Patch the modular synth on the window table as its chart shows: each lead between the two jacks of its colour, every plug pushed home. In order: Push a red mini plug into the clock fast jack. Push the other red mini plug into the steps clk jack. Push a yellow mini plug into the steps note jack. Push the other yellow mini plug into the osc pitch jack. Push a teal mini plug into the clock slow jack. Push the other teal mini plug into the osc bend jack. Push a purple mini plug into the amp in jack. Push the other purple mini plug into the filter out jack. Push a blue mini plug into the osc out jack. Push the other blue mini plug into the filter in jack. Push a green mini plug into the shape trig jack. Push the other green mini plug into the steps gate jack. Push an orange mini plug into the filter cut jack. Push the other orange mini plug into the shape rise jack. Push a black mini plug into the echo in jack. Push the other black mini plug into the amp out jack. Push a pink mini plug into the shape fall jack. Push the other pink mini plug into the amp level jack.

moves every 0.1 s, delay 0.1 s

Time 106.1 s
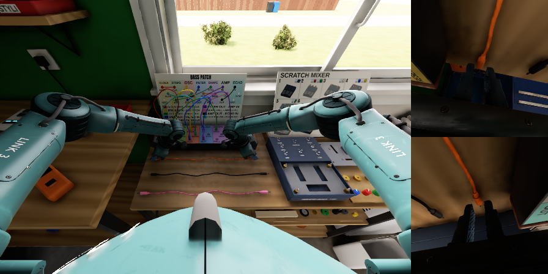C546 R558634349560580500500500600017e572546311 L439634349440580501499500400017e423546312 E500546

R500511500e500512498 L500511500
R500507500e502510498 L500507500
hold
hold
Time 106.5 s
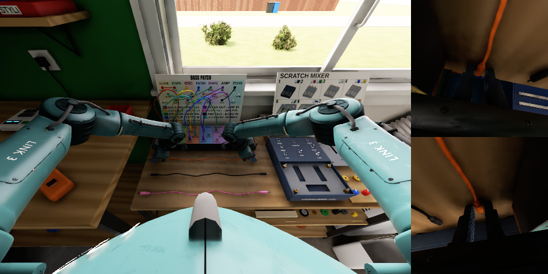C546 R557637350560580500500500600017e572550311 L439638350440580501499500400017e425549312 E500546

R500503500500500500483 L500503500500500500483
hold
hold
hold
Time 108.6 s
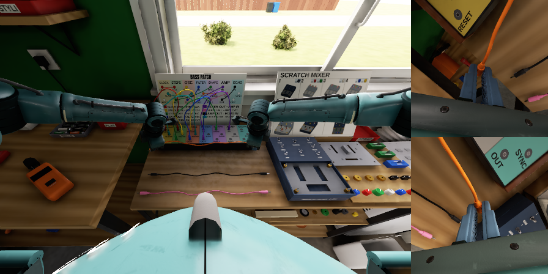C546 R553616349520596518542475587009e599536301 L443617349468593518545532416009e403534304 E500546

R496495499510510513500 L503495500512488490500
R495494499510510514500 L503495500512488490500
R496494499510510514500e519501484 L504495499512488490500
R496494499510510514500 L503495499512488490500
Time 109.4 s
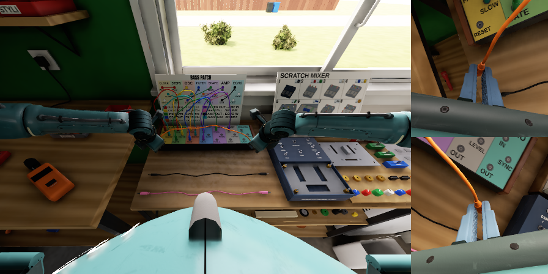C546 R549612348493589545574475562009e614539288 L446613349485590542579536451009e391537296 E500546

R497492500510510513500 L502494500512489490500
R497493501510510513500 L502494500512489490500
R497494502510510514500 L502494500512488490500
R497496506510510514500 L502494500512488490500
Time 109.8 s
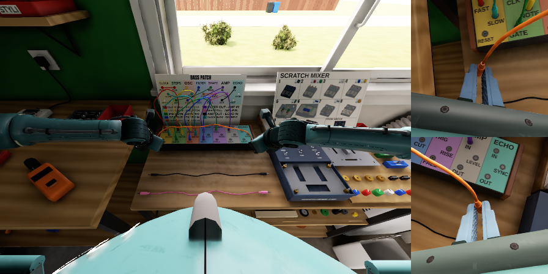C546 R548608349484579559587483546009e619543281 L447610349490583554591530471009e387539292 E500546

R497498511510510513500 L503494500512488491500
R496499514510510512500 L511495501511489492500
R497500515509509512500 L522497502510491492500e514509513
R498500512507507509500 L536499504508493494500e527510524
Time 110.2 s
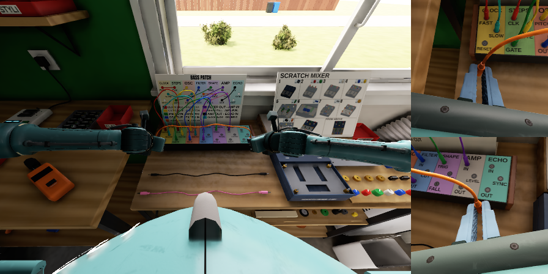C546 R546607353480567572595494532009e621549278 L450608349490575566597521491009e386543291 E500546

R499500508505504506500 L546501506506494495500e538513530
R499500504503502503500 L553502507505495496500e547514532
L555502507505495496500e550515529
L555502507505495496500e551516524
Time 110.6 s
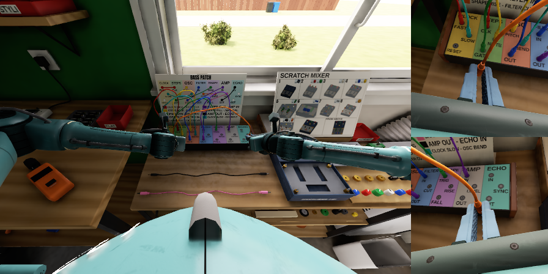C546 R546608356479560577597500526009e620553278 L469608351489570571599514501009e400548302 E500546

L554502506505495496500e551516519
L554502507505496496500e553513515
L554503507505496496500e553513511
L550502510505496496500e551510507
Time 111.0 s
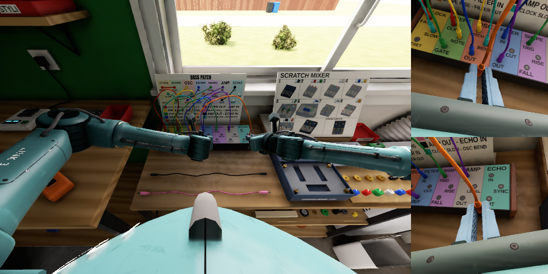C546 R546607356479560577597500526009e620553278 L492609354488565575599508509009e422554310 E500546

L542504513504496496500
L525506523503497497500
L510510532503498498500
L498511539
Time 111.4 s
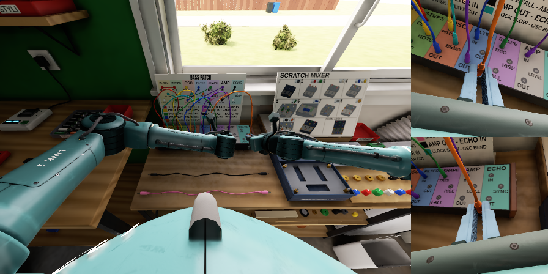C546 R546607356479560577597500526009e620553278 L507611361486562577599503515009e440559312 E500546

L493512540502499499500e504502499
L493509532
L495506521501500499500
L497503510
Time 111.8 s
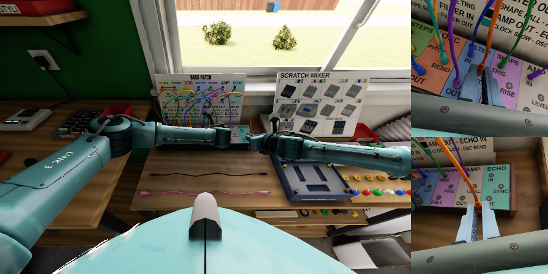C546 R546607356479560577597500526009e620553278 L506615375486560579599501517009e444560311 E500546

L498501504
hold
hold
L499503501
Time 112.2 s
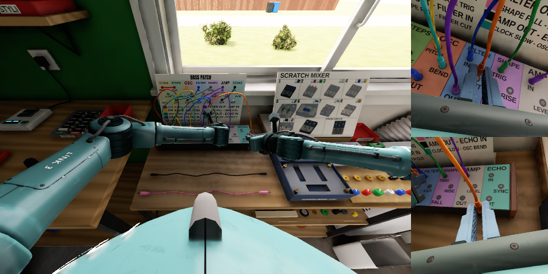C546 R546607356479560577597500526009e620553278 L505616377487560579599500517009e444561311 E500546

L500506501
L500508500
L501507499
L500507499
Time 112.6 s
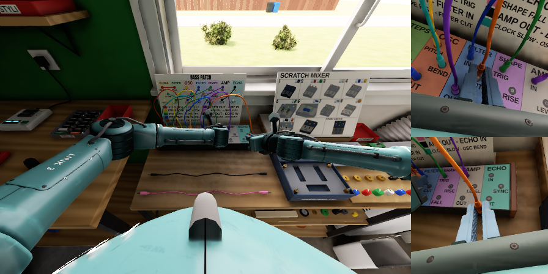C546 R546607356479560577597500526009e620553278 L505618377487560579599500517009e444562311 E500546

L500507500
hold
hold
hold
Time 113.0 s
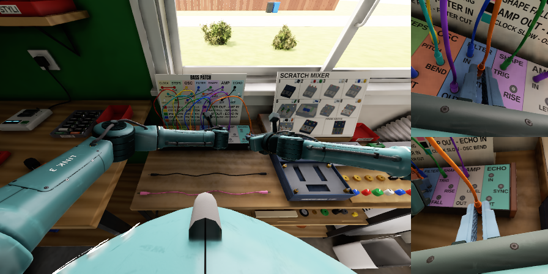C546 R546607356479560577597500526009e620553278 L505620377487560579599500516009e445563310 E500546

L499507500
L499511499
L498513499
L498513499
L499515498
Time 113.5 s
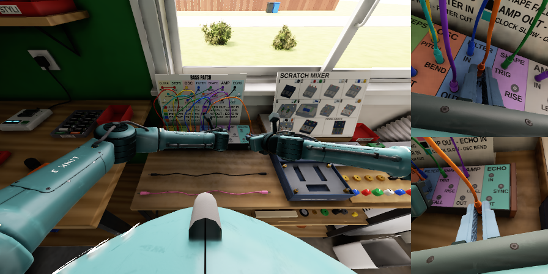C546 R546607356479560577597500526009e620553278 L505621377487559580599500516009e445564310 E500546

L499515498
hold
L498512499
L498506500e499498501
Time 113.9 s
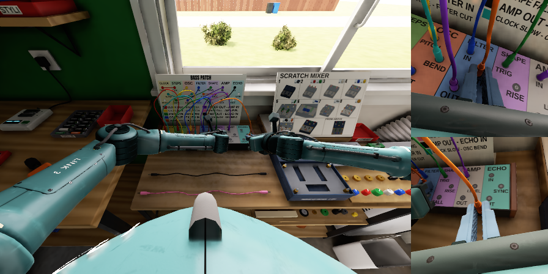C546 R546607356479560577597500526009e620553278 L506622378487558581599500517009e446565310 E500546

L498501500e500494503
L498500500e499495502
Le498499500
hold
